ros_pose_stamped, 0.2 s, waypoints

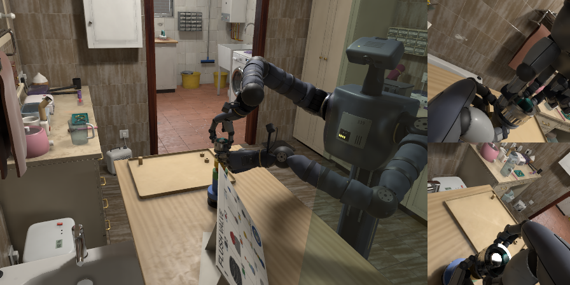R 597 -209 255, -1 -1 -100, 17 -99 1, 52, tips 16 13 125, 24 80 125, 7 81 125, -10 42 56, -22 42 51. L 592 -202 209, -5 -95 -30, -100 5 0, 14, tips 14 -29 123, 15 -71 125, 6 -45 63, -10 -43 56, -22 -41 51. Base. Camera 1275 635 727, -55 -73 -40, -81 59 4
right_pose: {position: {x: 0.5967, y: -0.2090, z: 0.2552}, orientation: {x: 0.996, y: 0.085, z: -0.003, w: 0.005}}
right_gripper: {position: 0.0525}
right_thumb: {thumb_x: 0.0157, thumb_y: 0.0132, thumb_z: 0.1247}
right_index: {index_x: 0.0242, index_y: 0.0800, index_z: 0.1254}
right_middle: {middle_x: 0.0067, middle_y: 0.0813, middle_z: 0.1253}
right_ring: {ring_x: -0.0097, ring_y: 0.0416, ring_z: 0.0563}
right_little: {little_x: -0.0217, little_y: 0.0416, little_z: 0.0514}
left_pose: {position: {x: 0.5925, y: -0.2016, z: 0.2087}, orientation: {x: 0.556, y: -0.586, z: 0.406, w: 0.427}}
left_gripper: {position: 0.0143}
left_thumb: {thumb_x: 0.0139, thumb_y: -0.0286, thumb_z: 0.1233}
left_index: {index_x: 0.0146, index_y: -0.0713, index_z: 0.1249}
left_middle: {middle_x: 0.0063, middle_y: -0.0446, middle_z: 0.0628}
left_ring: {ring_x: -0.0100, ring_y: -0.0432, ring_z: 0.0559}
left_little: {little_x: -0.0221, little_y: -0.0414, little_z: 0.0508}
base: {forward: 0.0000, left: 0.0000, turn_left: 0.000}

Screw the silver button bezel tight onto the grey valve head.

right_pose: {position: {x: 0.5961, y: -0.2083, z: 0.2560}, orientation: {x: 0.997, y: 0.074, z: -0.009, w: 0.001}}
right_gripper: {position: 0.0572}
right_thumb: {thumb_x: 0.0147, thumb_y: 0.0092, thumb_z: 0.1247}
right_index: {index_x: 0.0232, index_y: 0.0820, index_z: 0.1254}
right_middle: {middle_x: 0.0063, middle_y: 0.0825, middle_z: 0.1251}
right_ring: {ring_x: -0.0098, ring_y: 0.0414, ring_z: 0.0561}
right_little: {little_x: -0.0209, little_y: 0.0407, little_z: 0.0520}
left_pose: {position: {x: 0.5938, y: -0.2018, z: 0.2081}, orientation: {x: 0.559, y: -0.587, z: 0.402, w: 0.425}}
left_gripper: {position: 0.0016}
left_thumb: {thumb_x: 0.0191, thumb_y: -0.0671, thumb_z: 0.1051}
left_index: {index_x: 0.0231, index_y: -0.0249, index_z: 0.1012}
left_middle: {middle_x: 0.0063, middle_y: -0.0446, middle_z: 0.0627}
left_ring: {ring_x: -0.0101, ring_y: -0.0434, ring_z: 0.0558}
left_little: {little_x: -0.0217, little_y: -0.0414, little_z: 0.0507}
